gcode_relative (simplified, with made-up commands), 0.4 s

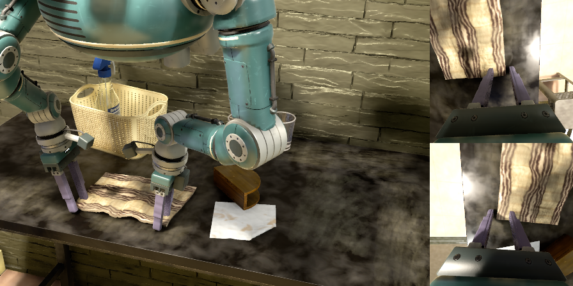R 68 23 21, 1 19 -98, 91 41 9, 36. L -13 206 21, 14 -15 -98, -91 -41 -7, 36. Camera -572 -690 682, 67 59 -45, 67 -74 1

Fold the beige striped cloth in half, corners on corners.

T1 G91 G1 X-0.5 Y-0.5 Z-2.4 A0.0 B0.0 C0.0 S31.8
T2 G91 G1 X0.3 Y-0.1 Z-2.3 A0.0 B0.0 C0.0 S31.7
